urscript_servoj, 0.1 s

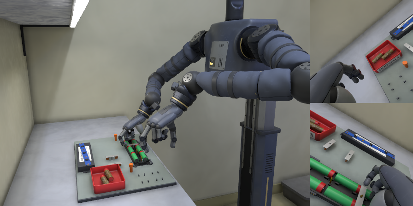R joints 41 41 -79 113 12 -65 84, 471 -101 30, 3 20 -98, 100 0 3, 32, tips 16 15 108, 16 79 109, 7 45 64, -10 41 57, -22 41 52. L joints 53 66 -72 130 34 -70 69, 462 224 154, 1 0 -100, -100 1 -1, 72, tips 15 -4 124, 23 -90 125, 6 -90 125, -10 -40 66, -21 -39 59. Torso joints 795. Base. Camera 716 955 477, -30 -92 -23, -95 31 -1
servoj([0.7180, 0.7096, -1.3719, 1.9740, 0.2056, -1.1403, 1.4676]) # right
rq_move(171) # right
set_thumb([0.016, 0.015, 0.108]) # right
set_index([0.016, 0.079, 0.109]) # right
set_middle([0.007, 0.045, 0.064]) # right
set_ring([-0.010, 0.041, 0.057]) # right
set_little([-0.022, 0.041, 0.052]) # right
servoj([0.9321, 1.1514, -1.2646, 2.2646, 0.5985, -1.2260, 1.2060]) # left
rq_move(65) # left
set_thumb([0.015, -0.004, 0.124]) # left
set_index([0.023, -0.090, 0.125]) # left
set_middle([0.006, -0.090, 0.125]) # left
set_ring([-0.010, -0.040, 0.066]) # left
set_little([-0.021, -0.039, 0.059]) # left
set_torso([0.795])
set_base([0.000, 0.000, 0.0000])

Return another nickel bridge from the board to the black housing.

rq_move(160) # right
set_thumb([0.015, 0.012, 0.112]) # right
set_index([0.015, 0.082, 0.114]) # right
set_middle([0.007, 0.044, 0.071]) # right
set_ring([-0.010, 0.039, 0.062]) # right
set_little([-0.021, 0.039, 0.056]) # right
rq_move(66) # left
set_index([0.023, -0.091, 0.125]) # left
set_ring([-0.010, -0.041, 0.066]) # left
set_base([0.000, 0.000, 0.0003])
